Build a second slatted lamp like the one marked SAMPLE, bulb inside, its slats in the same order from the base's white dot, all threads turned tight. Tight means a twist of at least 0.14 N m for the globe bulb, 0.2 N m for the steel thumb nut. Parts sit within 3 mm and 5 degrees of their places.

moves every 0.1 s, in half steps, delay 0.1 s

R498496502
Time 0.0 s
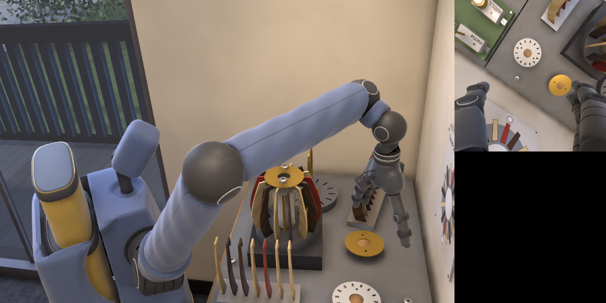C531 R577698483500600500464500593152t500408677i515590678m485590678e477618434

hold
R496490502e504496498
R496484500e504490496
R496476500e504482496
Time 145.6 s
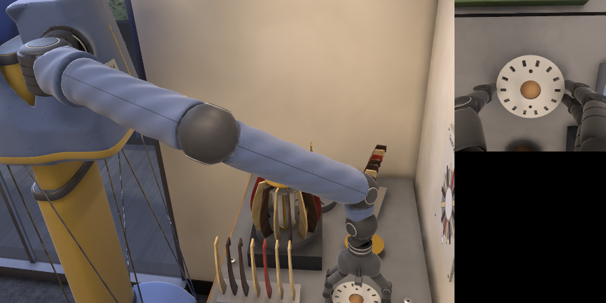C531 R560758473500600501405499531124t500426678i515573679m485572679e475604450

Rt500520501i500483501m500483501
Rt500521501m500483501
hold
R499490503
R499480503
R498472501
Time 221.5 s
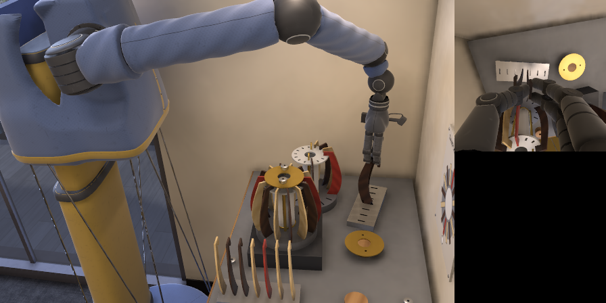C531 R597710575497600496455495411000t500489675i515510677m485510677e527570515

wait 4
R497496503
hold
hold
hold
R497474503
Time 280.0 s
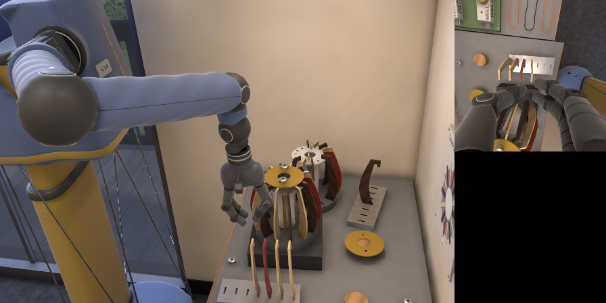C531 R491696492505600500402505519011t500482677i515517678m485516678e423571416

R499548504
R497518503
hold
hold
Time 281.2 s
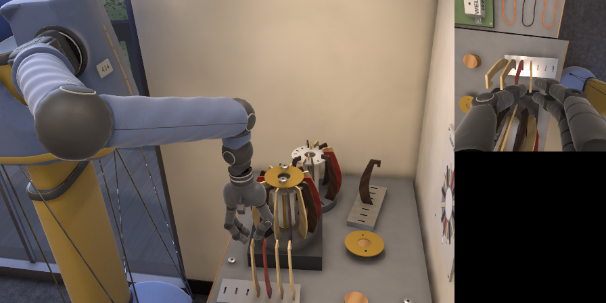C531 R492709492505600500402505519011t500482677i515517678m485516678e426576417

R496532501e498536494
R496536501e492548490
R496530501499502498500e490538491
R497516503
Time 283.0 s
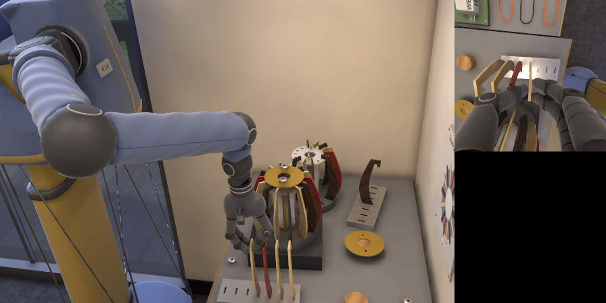C531 R491717492505600500402505520004t500486677i515513678m485513678e426584416

Rt500500499i500495500m500496501
Rt500501499i500499500m500501500
Rt500512494i500492496m500493496
Rt500524488i500485492m500485492
Rt500531483i500478488m500479489
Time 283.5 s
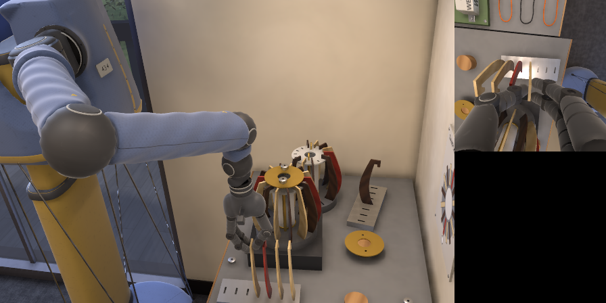C531 R491717492505600500402505520002t500487676i515511678m485511678e426584416

Rt500529484
R499486503
R499470503
R499458503
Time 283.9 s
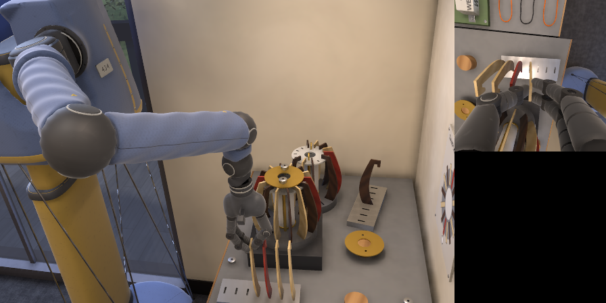C531 R491716492505600500402505520000t500489676i515510677m485510677e426584416

R499462503
R497474503
hold
hold
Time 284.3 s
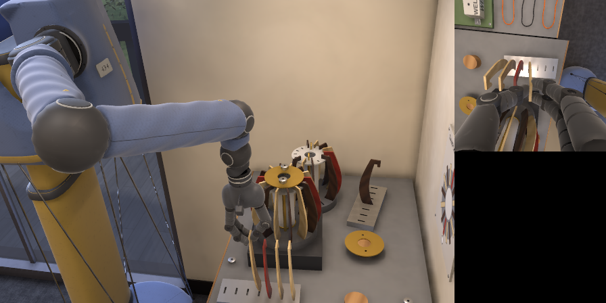C531 R491709492506600500402506520000t500489676i515510677m485511677e424581415

hold
R499472503
R499442503
R499408503e474460492
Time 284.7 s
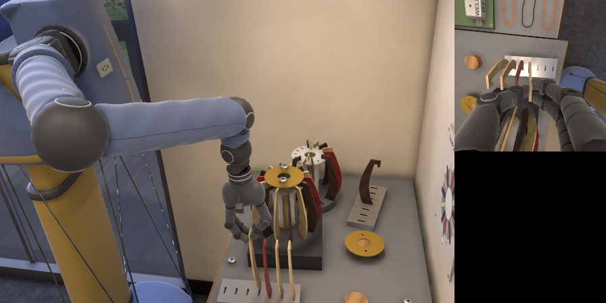C531 R491706491506600500402506520000t500489676i515510677m485511677e423580415

R497384503e469450492
R497368503e468442494
R497364503e471446497
R498364501e472446499
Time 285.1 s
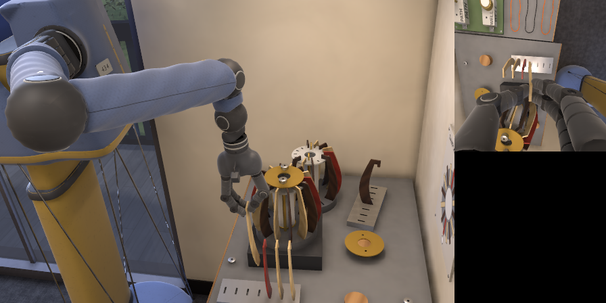C531 R491681491507600500402506520000t500489676i515510677m485511677e418570414

R499362504e475442502
R503366516499504503500e491440512
R508370533499510504500e510434522
R519390565499520504500e541430539
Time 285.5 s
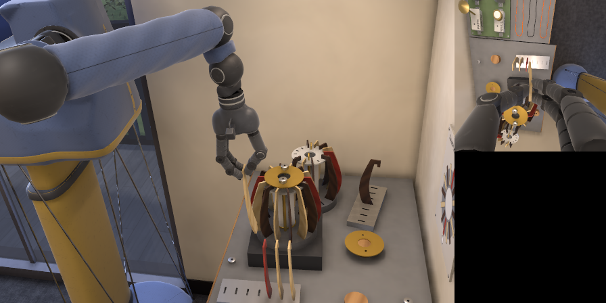C531 R492653493506600500403506522000t500489676i515510677m485511677e413557415

R529418596501528504500e571432558
R536452615501534504500e585438568
R536478619502536506500e584432576
R534492621501538504500e586444580
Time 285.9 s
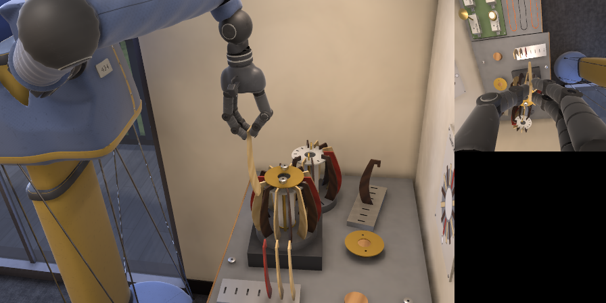C531 R498639513504600499410504543000t500489676i515510677m485511677e427542427

R536494625503540503500e589468579
R535496628505540502500t500527485i500478489m500479490e585470585
R536496627505540502500e575460592
R536496627504540501500e572472591
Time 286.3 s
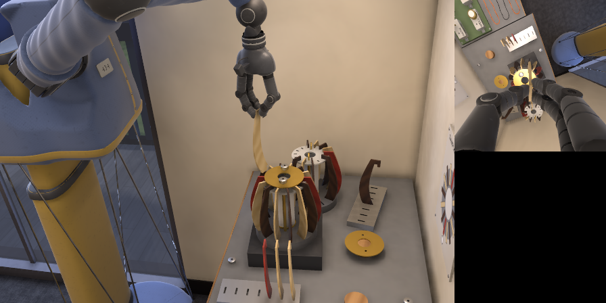C531 R506638539501600500426501567000t500489676i515510677m485510677e447530447

R538496631504540501500e573484593
R538498631504540501500e562474599
R537498629504540501500e559480600
R537502629504540501500e562504593
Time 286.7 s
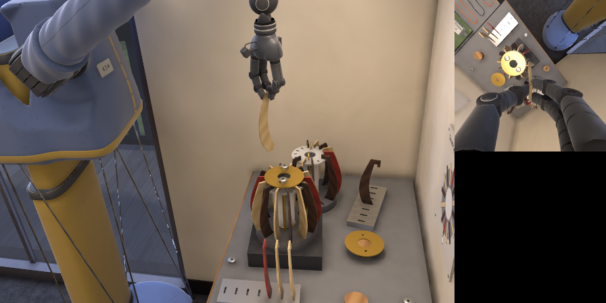C531 R515638566499600501449499586000t500489676i515510677m485510677e463523470

R539512628506540500500e567526589
R536542614506536500500e568544578
R531572595504530499500
R523602564504520499500
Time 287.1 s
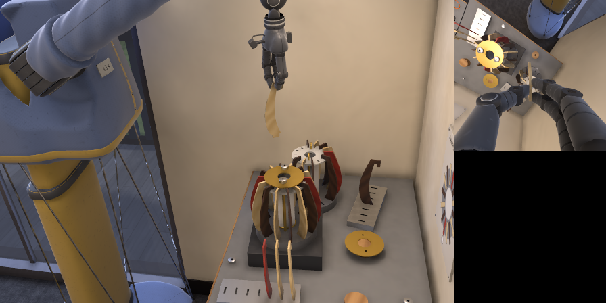C531 R523644592499600504475496597000t500489676i515510677m485510677e477525491

R516620533503510497500e550584523
R508626512e542582511
R506618506e536580506
R508602504e532588499
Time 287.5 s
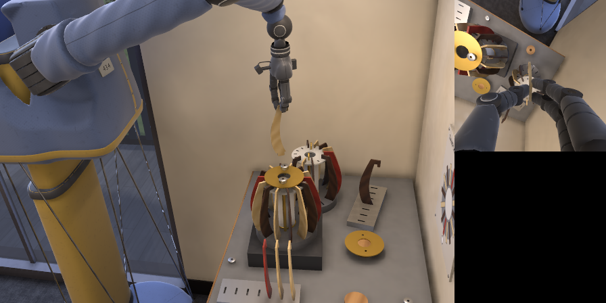C531 R526669599500600505482495598000t500489676i515510677m485510677e488541500

R508586504e527582497
R510576503e521568499
R510570505e518554509
R512570504e517552511
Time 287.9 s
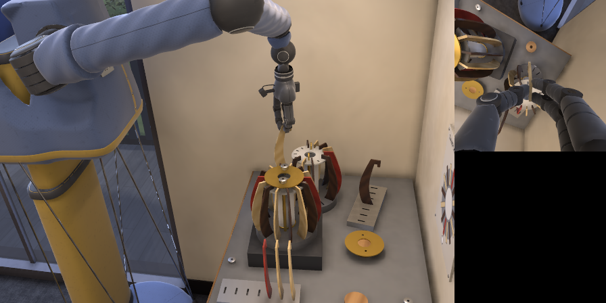C531 R529688599500600505482495598000t500489676i515510677m485510677e494557501

R512568504e515548512
R510562505
R506552504
R505542502
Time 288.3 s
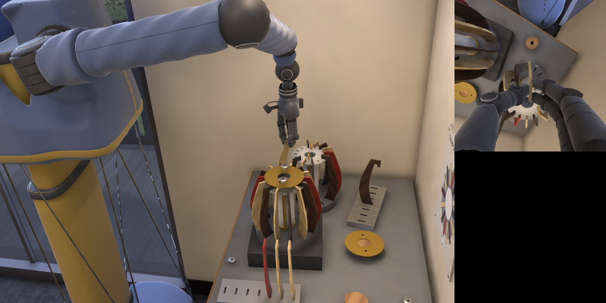C531 R531702600500600505482495598000t500489676i515510677m485510677e497566504

R501536502
R497522503
R497508503
hold
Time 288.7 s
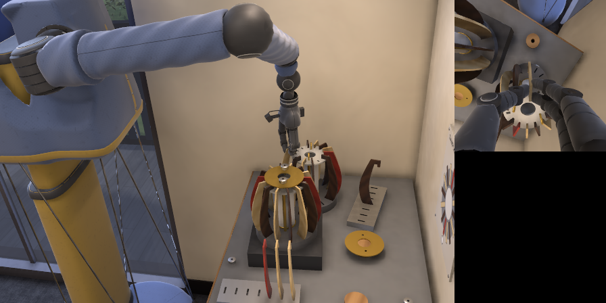C531 R532709600500600505482495598000t500489676i515510677m485510677e498572505

hold
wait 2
R501500502
R503504501
R504508501t500526486i500477488
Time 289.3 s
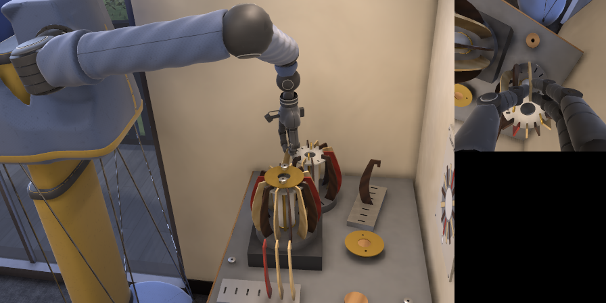C531 R532709600501600505482495598000t500489676i515510677m485510677e499573505

R503508501
R499508503
R497508503
R497506503
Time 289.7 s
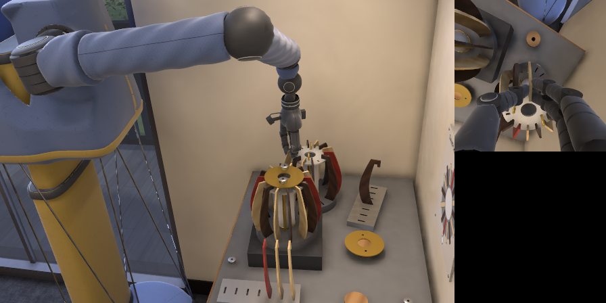C531 R533712600500600506482495598000t500489676i515510677m485510677e499574505

R497504503
R499502503
R499502503
R497502503
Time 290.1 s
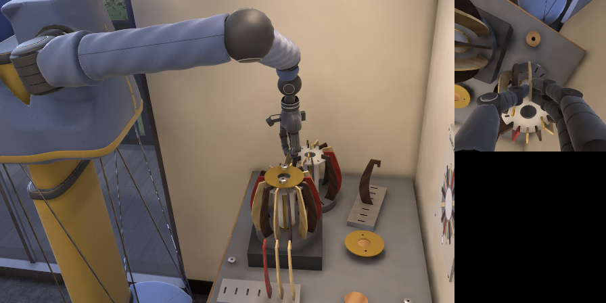C531 R533713600501600505482495598000t500489676i515510677m485510677e499575505

hold
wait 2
Rt500516492i500486493m500487494
Rt500503499i500497499m500498499
Rt500499500i500501500m500501500
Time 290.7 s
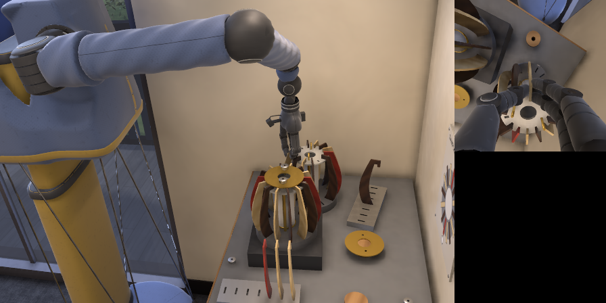C531 R533714600501600505482495598000t500489676i515510678m485511677e499576505

Rt500498500i500502500m500502500
Rt500497500i500503500m500503500
hold
Rt500498500i500502500
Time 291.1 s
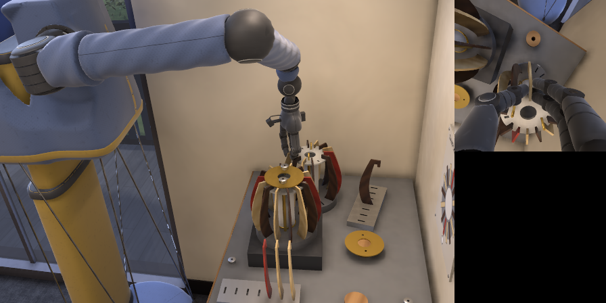C531 R533713600501600505482495598005t500486676i515513678m485514677e499576505

hold
hold
R498496501t500498500
R498490501e500496500
R499484503m500499500e499488504
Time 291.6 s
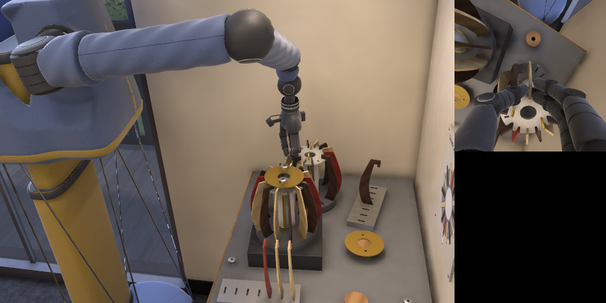C531 R533713600501600505482495598007t500485676i515515678m485515677e499576505

R499474503
R497460503i500501500m500501500
R498434501t500499500
R497408499500502500500i500502500e486444490
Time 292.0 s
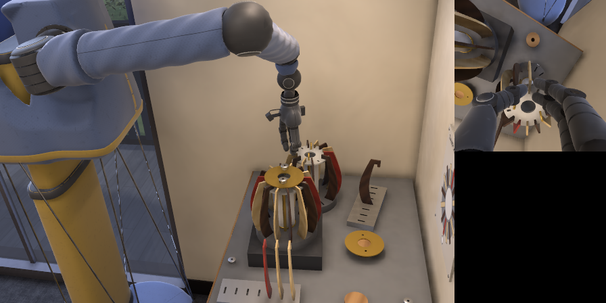C531 R533706600501600505482495598009t500483676i515515678m485515677e498571505

R495394487501508502500i500501500e479436476
R491398457499522503500e469442449
R488418424501538502500m500501500e461462420
R484448395501552502500e455488397
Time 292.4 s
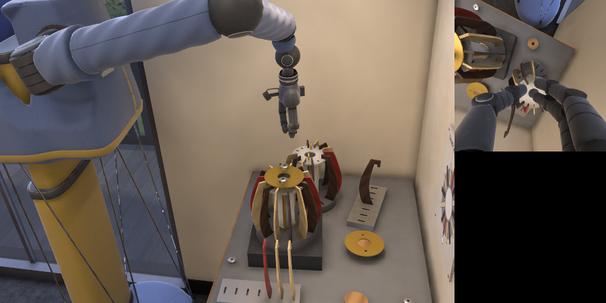C531 R532686593501600505493495600011t500482676i515516678m485516677e493558498

R481476381501560502500e451504390
R480492378499562503500e448510393
R480498378499562503500e444514397
R480498378499562503500e437516395
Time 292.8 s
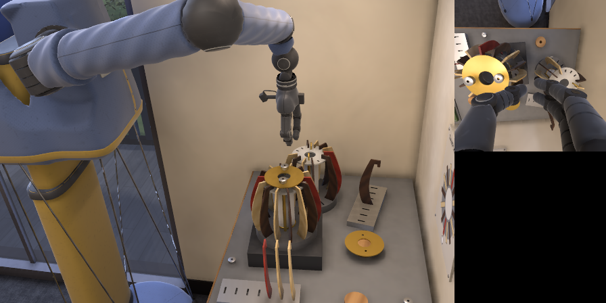C531 R528681567503600506537494593011t500482676i515516678m485516678e482557475

R478498378499562503500e435520400
R478500378498562501500e431518406
R480500378500562500500e426516411
R480498378500562500500e423518415
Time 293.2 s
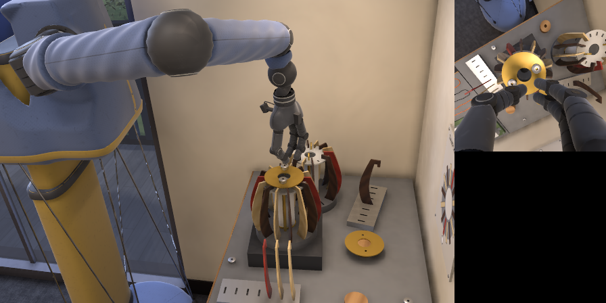C531 R524681540504600504575494566011t500482676i515516678m485516678e468560453

R480498378498562501500e423520419
R480500378499562503500e423520427
R479502380499560503500e420520431
R481506380498560501500e420522435
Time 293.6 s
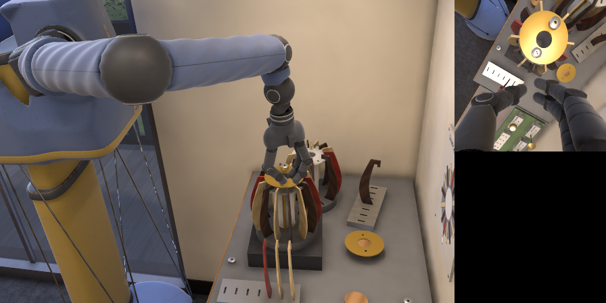C531 R520682513505600503597495525011t500482676i515516678m485516678e450563435

R482524388498558501500e429532444
R484554402498550501500e446544455
R488582430498536501500e471550472
R494596466497518499500e496552489
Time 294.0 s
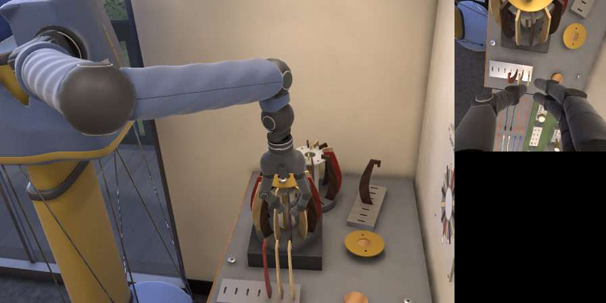C531 R517690489505600501599495486011t500482676i515516678m485516678e436570423

R498592494e510548499
R498568507499500498500e511536502
R498540505
R497516503
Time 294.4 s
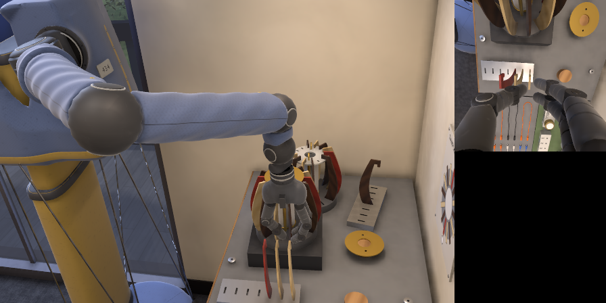C531 R517708487505600500598495480011t500482676i515516678m485516678e437578422

hold
hold
hold
hold
hold
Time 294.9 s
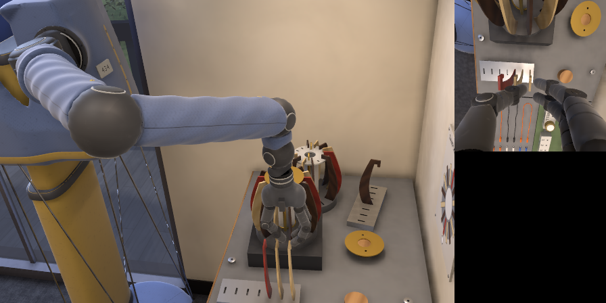C531 R516709487505600500598495481011t500482676i515516678m485516678e437580422

R498496505
hold
hold
R499496503
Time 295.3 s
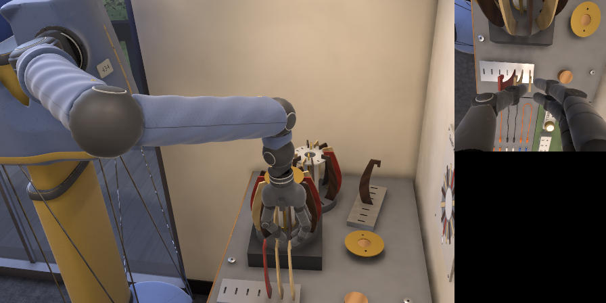C531 R516709487506600500598495481011t500482676i515516678m485516678e437580422

hold
R499498503
R501510502
R504526499500498500500
R504534499
R501532502
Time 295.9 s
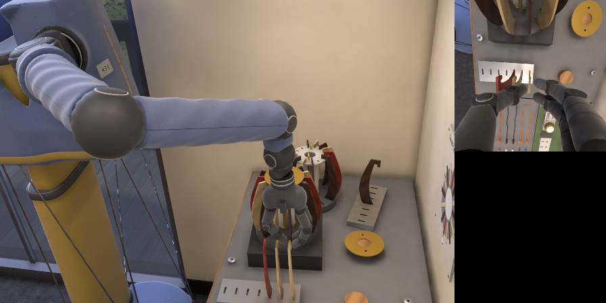C531 R517712487505600500598495481011t500482676i515516678m485516678e438581423

R499518503
R497506503
hold
R497496503t500499501m500500501
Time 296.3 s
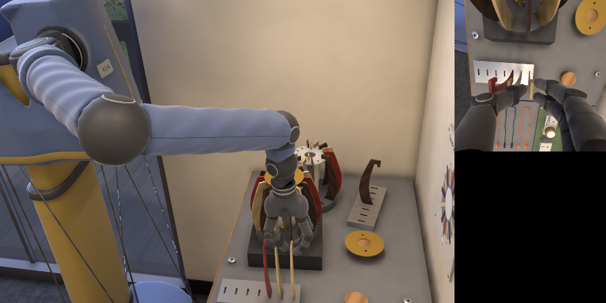C531 R518717486505600500598495482011t500482676i515516678m485516678e439584423

hold
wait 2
R496498501
hold
hold
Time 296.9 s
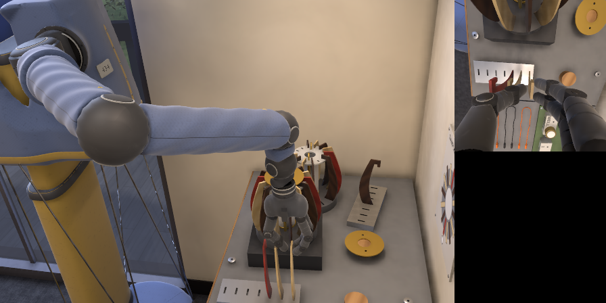C531 R517717486505600500598495482012t500482677i515516678m485517678e438584423

hold
Rt500505500i500495500m500494500
hold
Rt500505500i500495500m500494500
R499496503t500505500i500495500m500494499
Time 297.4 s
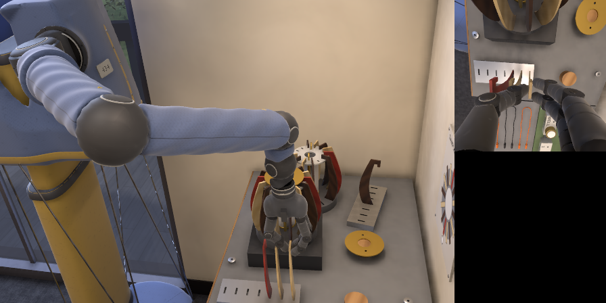C531 R517717486505600500598495482004t500486677i515513678m485512679e438584423

R497490503t500503498i500498499m500497498
R495474504t500514493i500490495m500489495
R493464505t500524486i500481490m500481490e496482499
R495462504t500529484i500478489m500477489
